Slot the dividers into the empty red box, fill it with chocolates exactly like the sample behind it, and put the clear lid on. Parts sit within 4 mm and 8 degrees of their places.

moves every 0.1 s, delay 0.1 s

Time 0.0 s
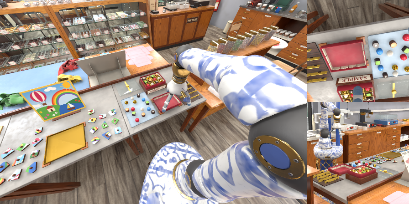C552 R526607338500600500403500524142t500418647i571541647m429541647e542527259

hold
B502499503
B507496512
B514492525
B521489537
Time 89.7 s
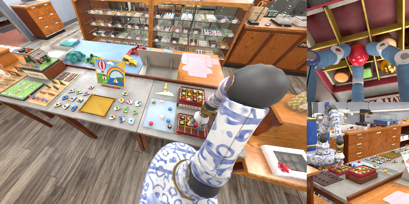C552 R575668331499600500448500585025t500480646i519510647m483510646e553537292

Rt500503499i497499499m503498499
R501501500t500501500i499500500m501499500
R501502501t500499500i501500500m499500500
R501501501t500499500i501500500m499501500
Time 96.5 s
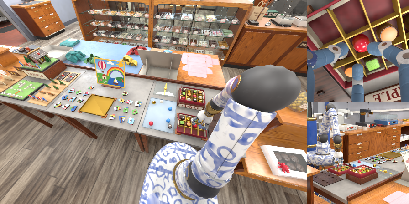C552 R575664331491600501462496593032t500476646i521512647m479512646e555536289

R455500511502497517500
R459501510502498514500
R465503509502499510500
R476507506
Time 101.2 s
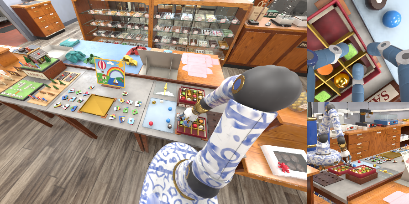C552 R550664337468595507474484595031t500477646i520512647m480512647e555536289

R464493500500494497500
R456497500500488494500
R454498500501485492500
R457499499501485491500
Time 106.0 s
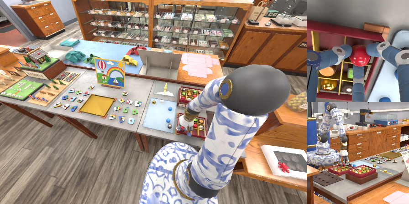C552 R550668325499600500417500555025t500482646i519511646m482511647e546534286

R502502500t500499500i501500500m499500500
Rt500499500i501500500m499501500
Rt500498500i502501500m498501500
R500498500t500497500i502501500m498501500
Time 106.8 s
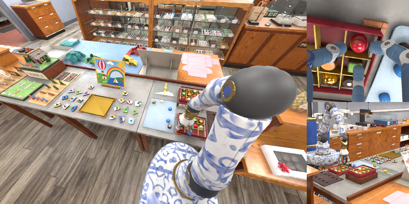C552 R550665327499600500417500555040t500472646i525514647m476515647e545533284

R480490538500514500500
R477496544500521500500
R476499546500526500500e481514528
R476500546500530500500
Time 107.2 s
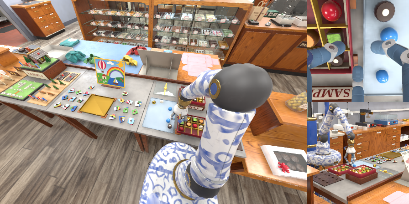C552 R541661343500600499433500574042t500471646i525515647m475514647e541535289

R476500545501531500500
R478500544501532500500
R478500544501532500500
R477501545501531500500
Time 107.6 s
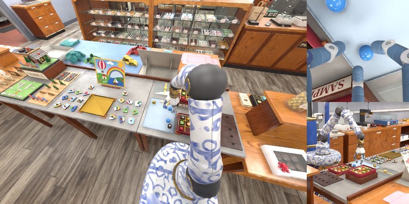C552 R531661363500600499475501597042t500471646i525515647m475514647e532543301

R477501545501529500500
R478503543501525500500
R481506538501519500500
R486512528501512501500
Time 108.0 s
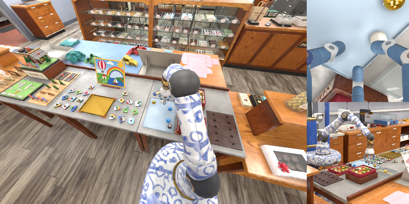C552 R520662382500600499515501599042t500471646i525515647m475514647e523554312

R492516517501506501500
R497511508
hold
R501500500
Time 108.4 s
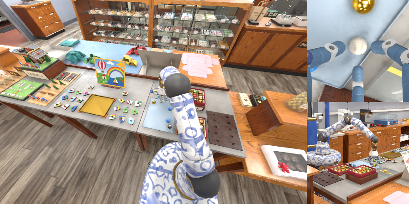C552 R517667389500600499524501597042t500471646i525515647m475514647e521563319

hold
R500500500
hold
R500505500t500505500i495497500m505497500
R500515500t500510500i491495500
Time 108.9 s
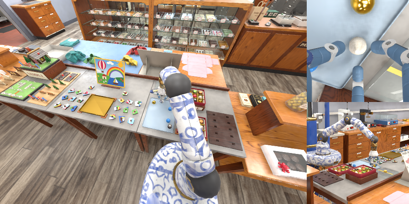C552 R517667389500600499523501597042t500471646i525515647m475514647e521563319

R500518500t500504500i496498500
R500512500t500504500i495497500m505497500
R500504500i497498499m504498499
R500501500t500505498i493496497m507496497
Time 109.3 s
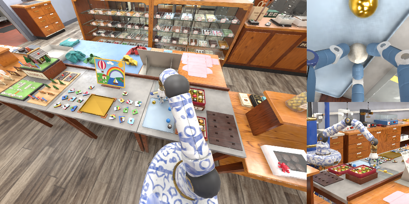C552 R517673389500600499523501597029t500478646i519511647m480511647e520566321

Rt500505498
Rt500506498i493496497m507496497
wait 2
R500494499
R501483499
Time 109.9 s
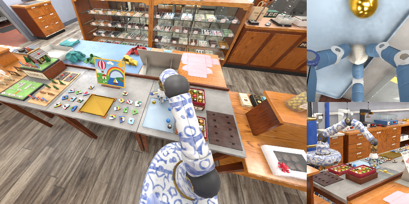C552 R517673389500600499523501597025t500480646i518510646m482510646e520566321

R506475492501499500500
R514474478500497500500
R522479467500492500500
R527489460500487500500
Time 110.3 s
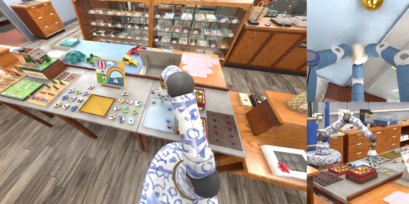C552 R520664384499600500521500598025t500480646i518510646m482510646e523557315

R527497458499484500500
R527500460499483499500
R526500462499482499500
R524500462499482500500
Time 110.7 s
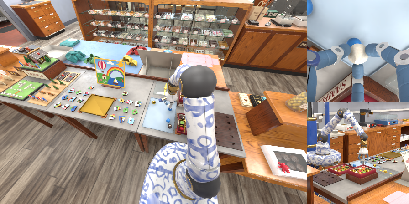C552 R532661367499600501499499600025t500480646i518510646m482510646e530545304

R524500463499482500500
R525500463499482500500
R525500462499482500500
R527500459499483499500
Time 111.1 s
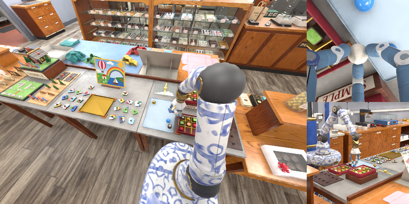C552 R543661351499600501471499596025t500480646i518510646m482510646e538538295

R527500458499485499500
R527500460499488500500
R524503464499492500500
R520507469
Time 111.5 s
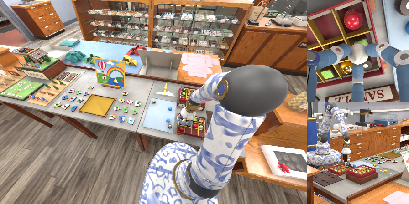C552 R555662333499600500450499587025t500480646i518510646m482510646e545533285

R515512478
R508516489
R503514496
hold
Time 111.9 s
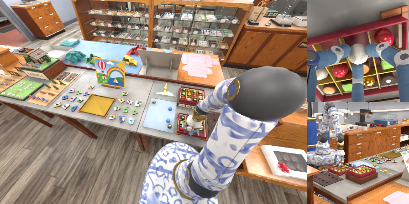C552 R561667323499600500448500585025t500480646i518510646m482510646e548533284

R500501500
hold
hold
hold
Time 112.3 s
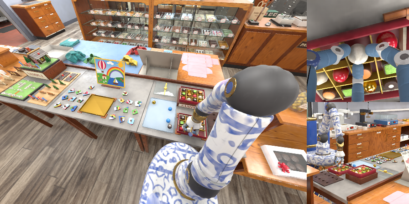C552 R561668322500600499448500585025t500480646i518510646m482510646e548534286

R500501500t500504498i495497498m505497498
Rt500501499i498499499m502499499
R500501500t500499500i501500500m499500500
R500500500t500499500i501501500m499501500
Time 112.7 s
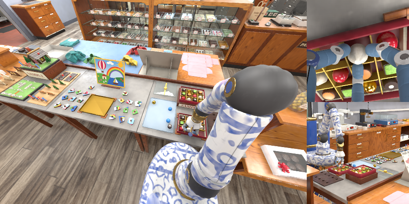C552 R561669322500600499448500585026t500479646i518511646m481511646e548534286

R500497500t500498500i502501500m498501500
R499494500t500498500i502501500m498501500
R496488501t500494500i505503500m496503500
R490482502m496502500
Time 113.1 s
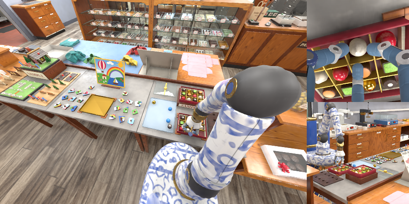C552 R561667322500600500448500585031t500477646i520512646m479512646e548533285

R477483506500502500500m497502500
R464489509500503500500i502501500
R457495511500503500500
R456499510500504500500e482501505
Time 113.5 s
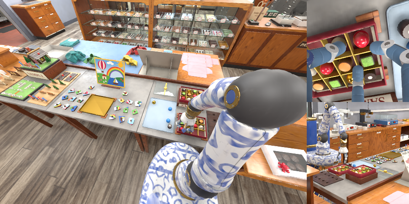C552 R549661326500600500450500587040t500472646i524514646m476514647e544531279

R459503510500504501500
R464507509500503501500
R475512506
R484515504500501501500
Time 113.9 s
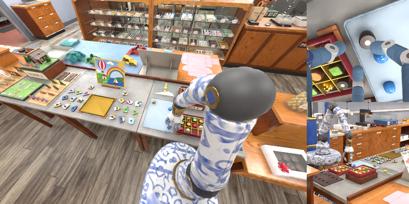C552 R532663330500600499455501589040t500472646i525514646m476514647e536533283

R492510502
hold
hold
R501500500
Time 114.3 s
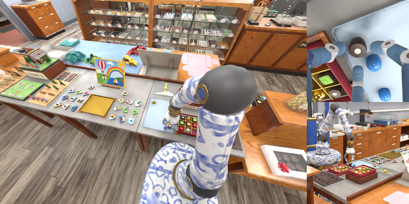C552 R529667330500600499455501590040t500472646i525514646m476514647e534535287

R500502500t500502500i498499500m502499500
R500507500t500504500i496498500m504497500
R500512500t500504500
R500511500t500504500i496498500m504497500
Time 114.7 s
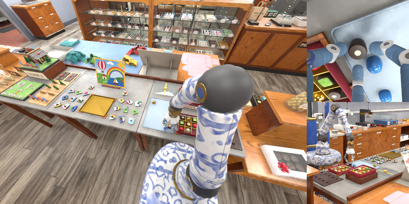C552 R529669330500600499456500590035t500475646i522513646m478513647e534535289

R500506500t500504500i496497500m504498500
Rt500504500i496497500
Ri497498499m504498499
Rt500504498i494496497m507496497
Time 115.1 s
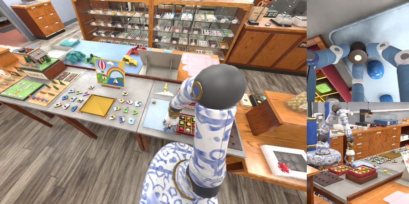C552 R529671330500600499455500590027t500479647i519511647m481511647e533537291

hold
Rt500506498i493496497m508496497
R501498500m507496497
R501489500
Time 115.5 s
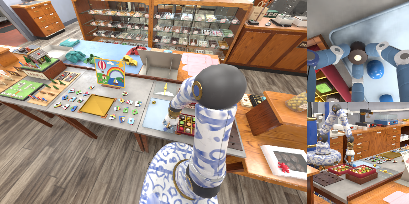C552 R529671330500600499455500590025t500479646i518510646m483510646e533537291

R503479499
R514475496501499500500
R528476493
R540484490500498500500
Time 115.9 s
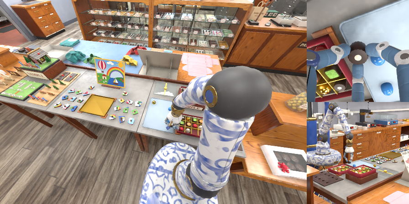C552 R533662329499600500455499589025t500479646i518510646m483510646e536533284

R546494489499497499500
R548499489499496499500
R548500489500496500500
R546502488500497500500
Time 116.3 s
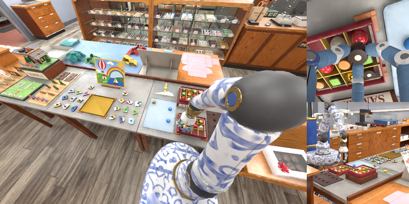C552 R553659324499600500450499587025t500479646i518510646m483510646e543531277

R542504490499498499500
R534510492
R525516494500499499500
R513518497
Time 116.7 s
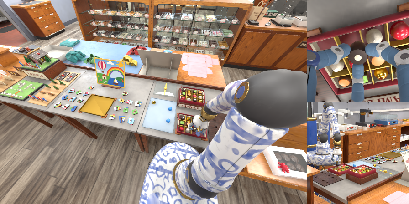C552 R570663320499600500448500585025t500479646i518510646m483510646e549531279

R504517499i493498498m506495497
R500511500
hold
hold
